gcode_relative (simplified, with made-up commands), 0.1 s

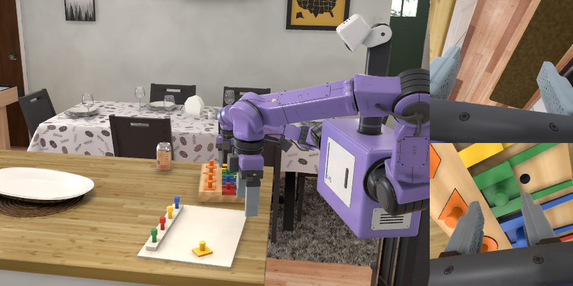R 342 -637 88, 0 0 -100, -93 38 0, 46. L 441 225 304, 0 0 -100, 0 100 0, 94. Base. Camera 659 1235 757, -13 -95 -29, -99 13 2

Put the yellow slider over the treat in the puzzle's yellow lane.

T1 G91 G1 X6.1 Y21.6 Z2.7 A0.0 B0.0 C-0.6 S46.3
